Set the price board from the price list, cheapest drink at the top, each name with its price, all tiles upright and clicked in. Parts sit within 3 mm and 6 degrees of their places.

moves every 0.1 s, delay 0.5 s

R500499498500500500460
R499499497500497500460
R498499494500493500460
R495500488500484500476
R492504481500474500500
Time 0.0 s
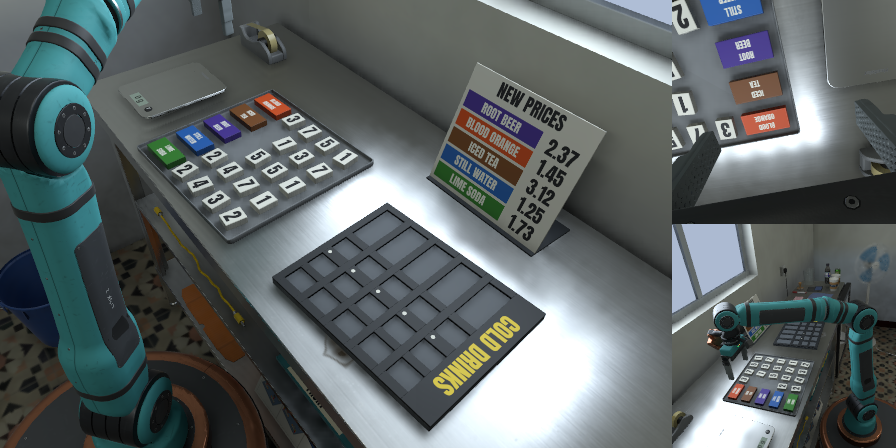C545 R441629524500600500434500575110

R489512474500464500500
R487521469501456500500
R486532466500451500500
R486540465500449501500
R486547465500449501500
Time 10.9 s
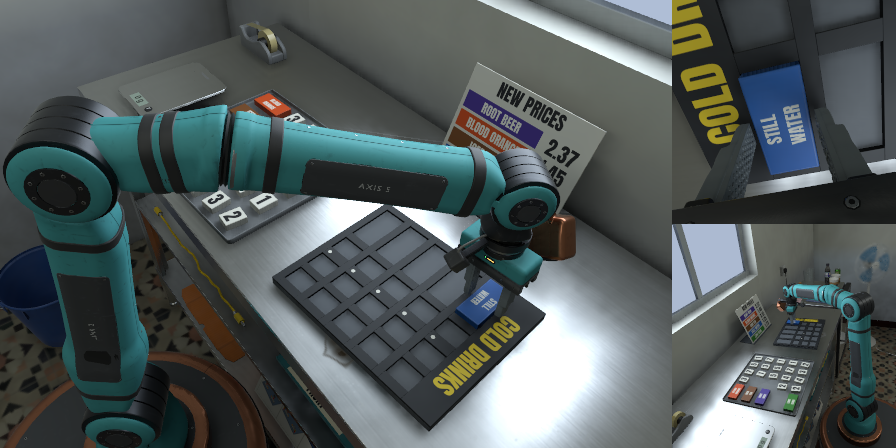C545 R564678384500600500433500574050

R473487544500478500500
R464492558500471500500
R459496568500466500500
R456498573501464500500
R455499575501462500500
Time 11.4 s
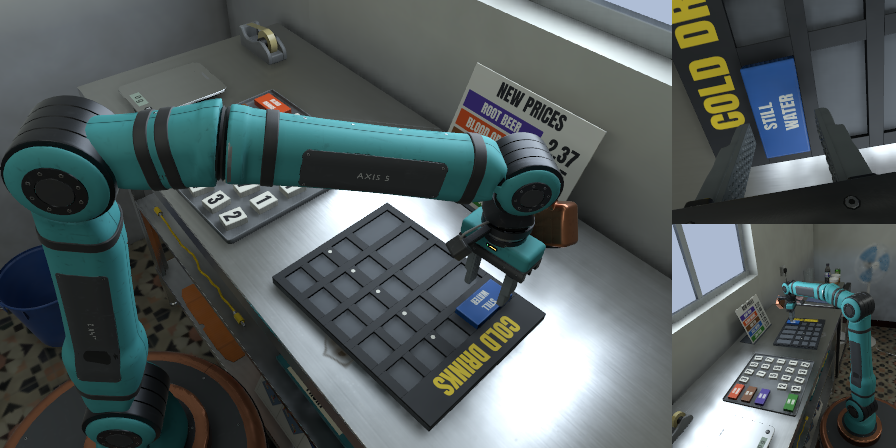C545 R563670386500600500429500570050

R455499575501462500500
R454499575501462501500
R454499575501462501500
R454499575501462501500
R455499575501462500500
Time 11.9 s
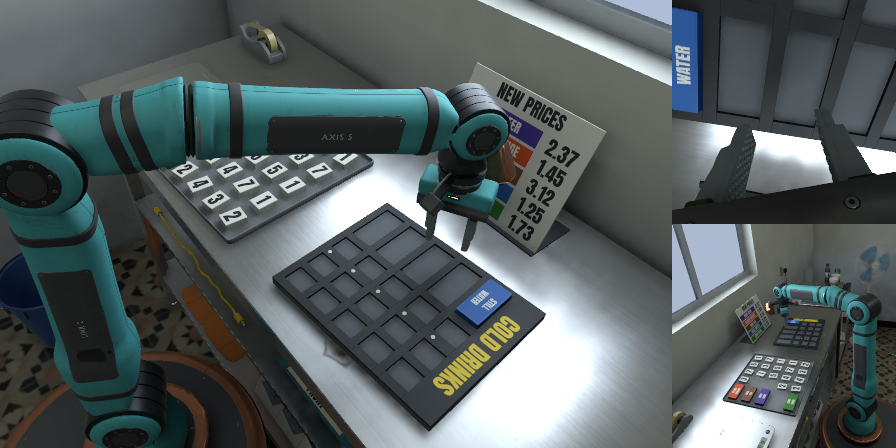C545 R548668413500600499405500531050

R455501575501463500500
R456504573501464501500
R460507566501467501500
R468509554501473501500
R477509538501481500500
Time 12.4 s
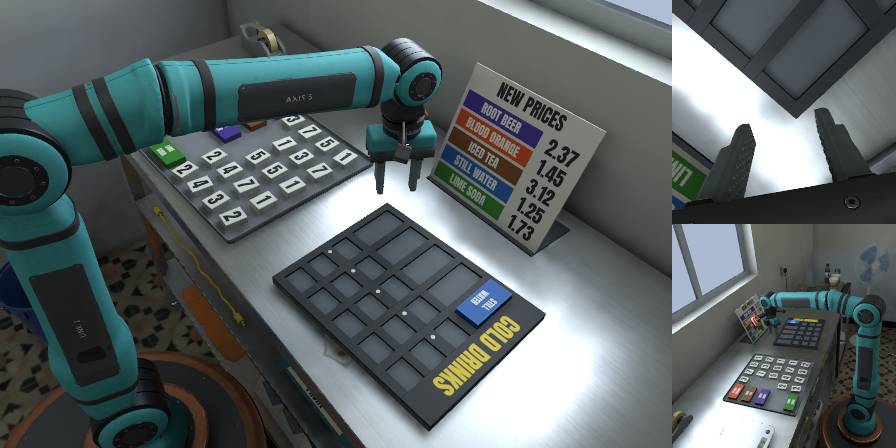C545 R528668446500600499403500474050

R486507522501489500500
R493505510
R498502503501498501500
hold
hold
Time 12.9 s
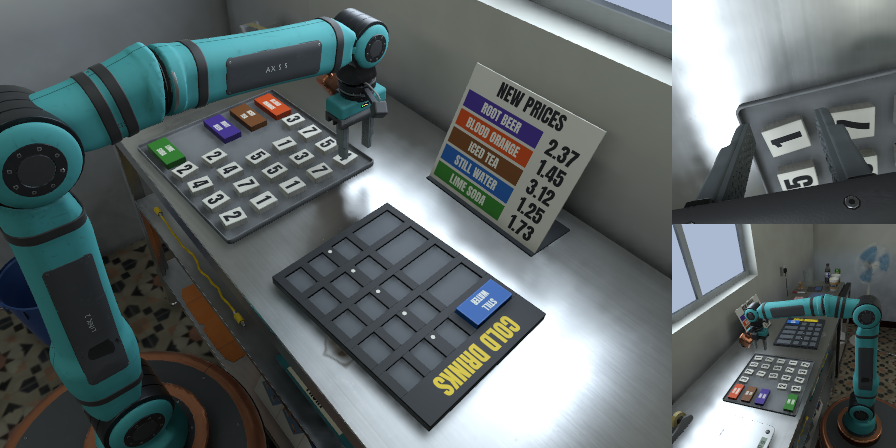C545 R512670475500600499427500431050

R499499499500500500500
hold
R499504499500500500504
R498511499
R498518498
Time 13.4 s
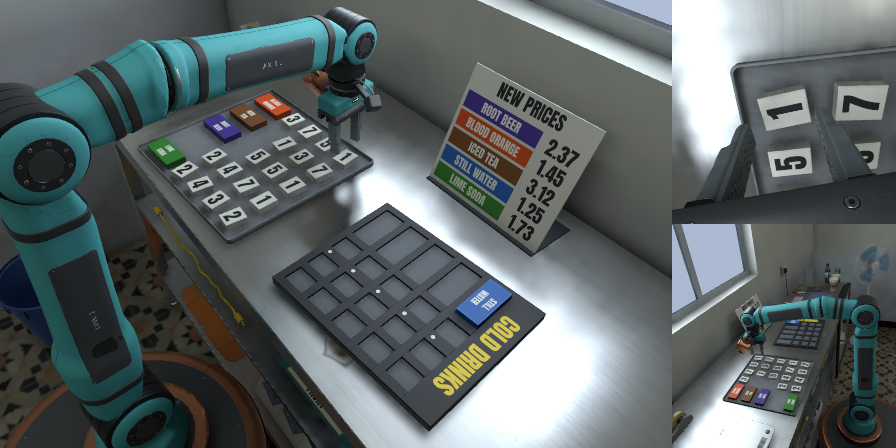C545 R510672479500600500433500426050

R498520498
R499517498
R499512499
R499506499
hold
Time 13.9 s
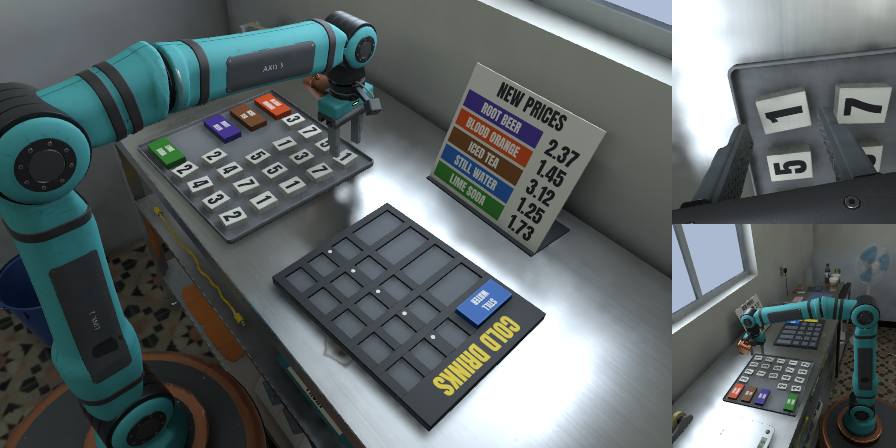C545 R509676479499600500433500426054

hold
hold
hold
hold
R500499499
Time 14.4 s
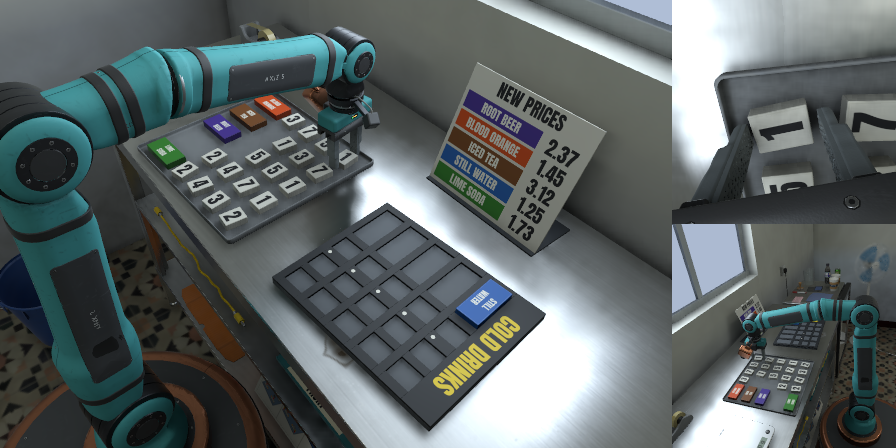C545 R509681478499600500433500426054

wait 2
R500499499500500500460
R500499499500500500460
R500499499500500500460
R499499499500500500490
R499494499500500500490
R499486499500500500490
R500477498500501499500
R502469494500503499500
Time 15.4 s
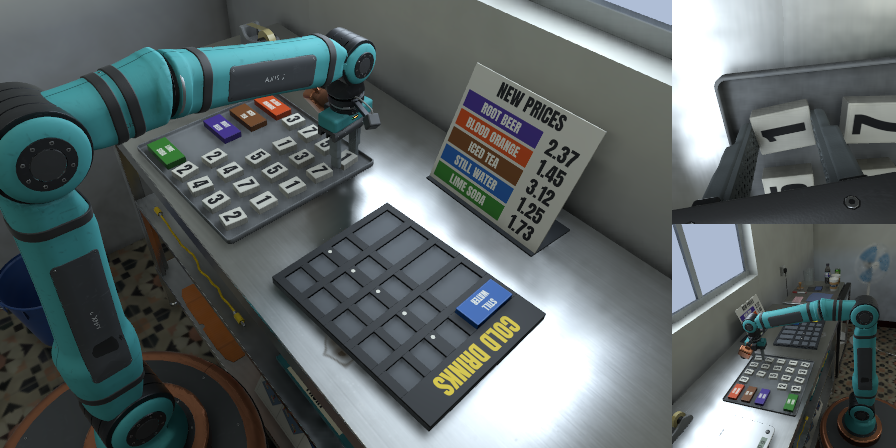C545 R509681478499600500433500426043

R506469484500507500500
R511474469500513500500
R519482450500521500500
R525490433500529500500
R529496422500534500500
R532499416499537500500
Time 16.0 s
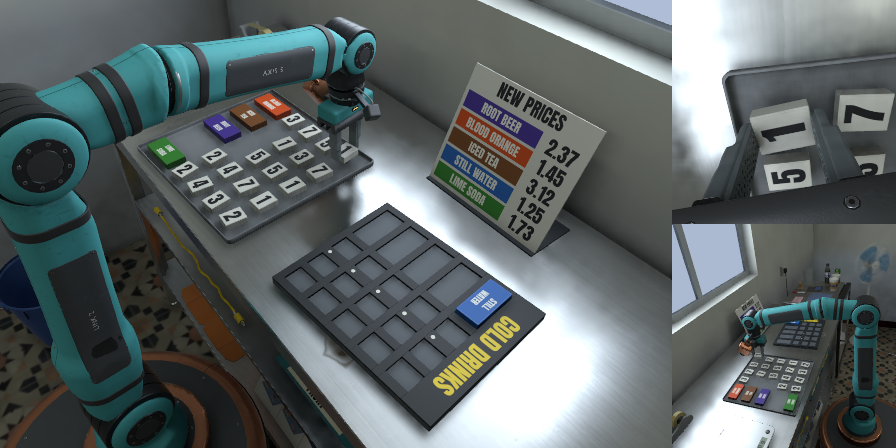C545 R510674477500600500431500428043

R532499414499538499500
R533500413498538499500
R532499414499538499500
R533499414499537500500
R533499414499537500500
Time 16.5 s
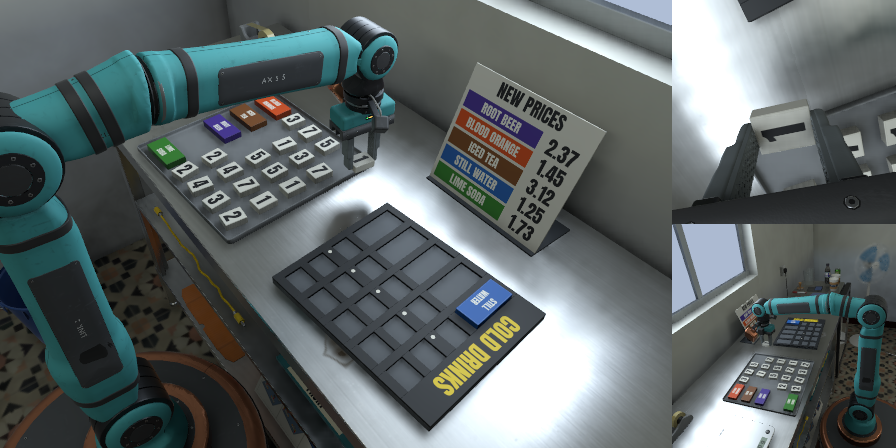C545 R519668452499600501409500458043

R533500413498538500500
R532501414498538499500
R531505416498537499500
R528509425499533499500
R523512438499527500500
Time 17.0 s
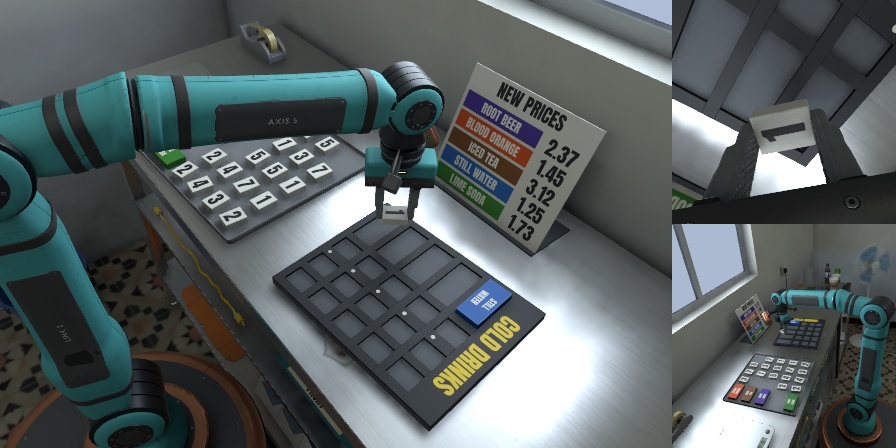C545 R533668415499600501401499514043

R516511456499519500500
R509509474498511500500
R503506488
R500503496
hold
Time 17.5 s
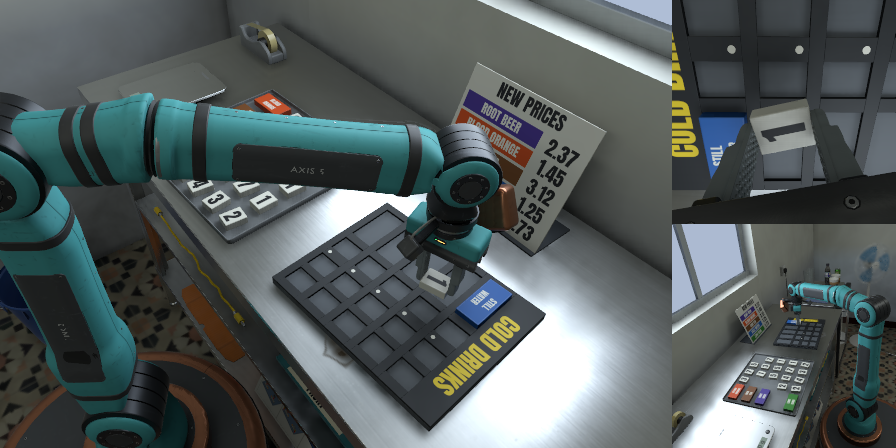C545 R547670380500600501423499564043

hold
hold
hold
hold
hold
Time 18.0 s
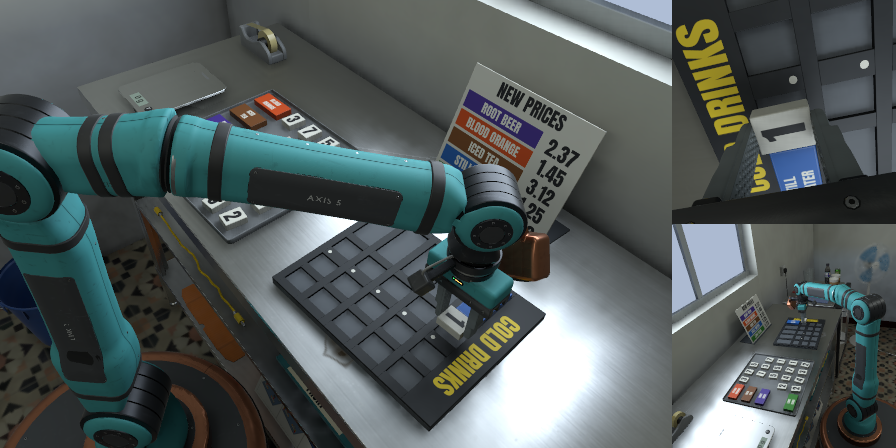C545 R550674370499600500432500573043

R499498501
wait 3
R498505500500501499500
R497510499
R497512499
R498511500
R498512500
R498513500
R498513500
